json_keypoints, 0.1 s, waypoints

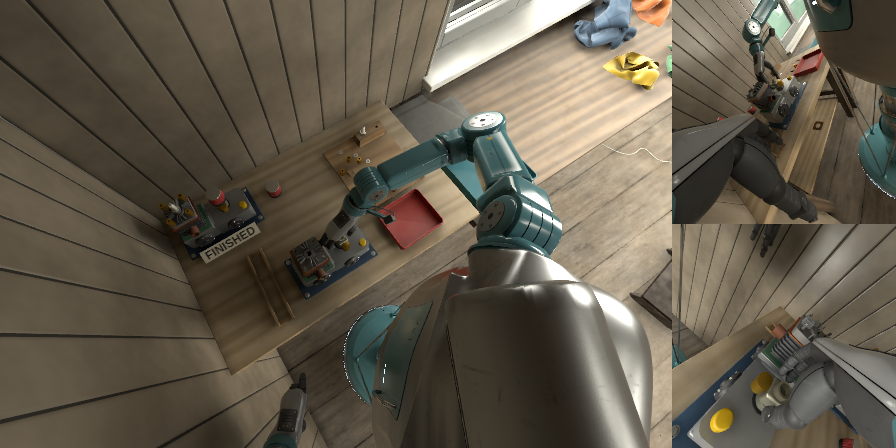R 351 -230 121, -1 1 -100, 55 84 0, 48, tips 15 15 124, 21 78 125, 4 78 125. L 280 183 173, 0 0 -100, -34 94 0, 64, tips 15 7 124, 15 -100 125, 7 -44 75. Base. Camera 234 21 993, 16 -31 -94, -92 -38 -3
{"right": {"points": [353.0, -230.2, 241.3, 332.5, -258.1, 121.4, 370.1, -201.0, 121.2], "thumb": [15.3, 14.6, 124.0], "index": [21.2, 77.7, 125.0], "middle": [3.5, 78.1, 125.1]}, "left": {"points": [280.3, 182.6, 293.3, 265.7, 222.2, 173.3, 294.7, 143.1, 173.3], "thumb": [15.4, 7.3, 124.2], "index": [14.8, -100.3, 124.9], "middle": [6.6, -43.6, 74.5]}, "base": [0.0, 0.0, 0.000]}

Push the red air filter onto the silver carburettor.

{"right": {"points": [352.9, -230.5, 294.3, 332.4, -258.3, 174.4, 370.0, -201.2, 174.3], "thumb": [15.7, 14.9, 124.0], "index": [21.2, 78.4, 125.0], "middle": [3.6, 78.1, 125.1]}, "left": {"points": [281.3, 182.1, 293.4, 266.7, 221.9, 173.6, 295.3, 143.1, 173.3], "thumb": [15.4, 7.1, 124.3], "index": [14.9, -101.1, 124.8], "middle": [6.6, -43.6, 74.7]}}
